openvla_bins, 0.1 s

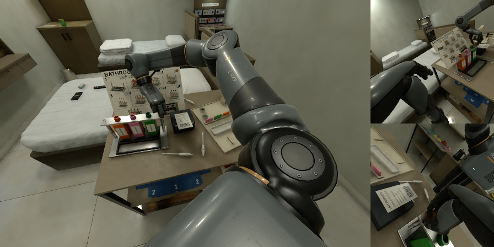R -121 -58 593, 0 67 74, 60 59 -54, 18, tips 17 30 124, 25 64 125, 6 65 125, -14 43 56. L -629 63 292, 34 59 74, -15 81 -57, 96, tips 17 13 122, 29 -106 123, 6 -107 125, -18 -107 121. Base. Head -38 48. Camera 564, 0 -67 -74

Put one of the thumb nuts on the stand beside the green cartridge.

129 128 128 128 156 158 9 128 128 128 128 128 128 128 128 128 128 128 128 128 128 128 128 128 128 255 128 128 128 128 128 128 128 128 128 128 128 128 128 128 128 128 128
